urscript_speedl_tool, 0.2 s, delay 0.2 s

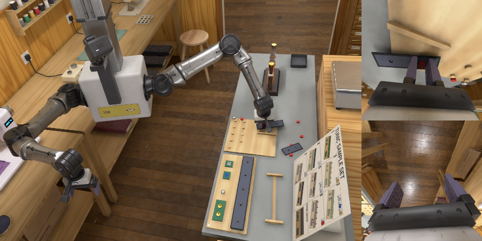R -504 1007 767, 0 100 0, -100 0 -1, 94. L 290 1211 1267, 9 97 22, -99 7 12, 22. Base. Camera 1243, -8 66 74, 99 12 0

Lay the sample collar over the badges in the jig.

speedl(in_tool([0.000, 0.000, 0.000, 0.00, 0.00, 0.00]), a=5) # right
rq_move(0) # right
speedl(in_tool([0.000, 0.000, -0.016, 0.00, 0.00, 0.00]), a=5) # left
rq_move(226) # left
set_base([0.000, 0.000, 0.00])
